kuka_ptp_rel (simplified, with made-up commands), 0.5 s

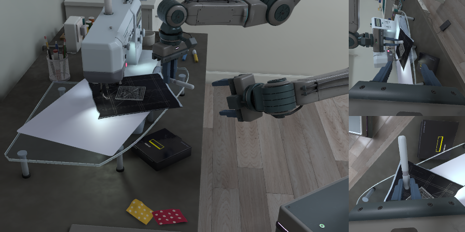R joints 41 8 57 6 -96 69, 720 -323 176, 3 0 -100, 96 28 3, 15. L joints 37 -10 51 56 -79 6, 711 -66 228, 9 -90 -43, -7 42 -90, 70. Torso joints 883. Camera 1369 790 821, -44 -73 -52, -86 51 2

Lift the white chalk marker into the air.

R: PTP_REL {A1 0.28, A2 -3.83, A3 2.21, A4 1.52, A5 -2.54, A6 9.26}
R: GRIP(0.0)
L: PTP_REL {A1 5.86, A2 -4.15, A3 -18.20, A4 9.20, A5 8.98, A6 -12.12}
L: GRIP(54.6)
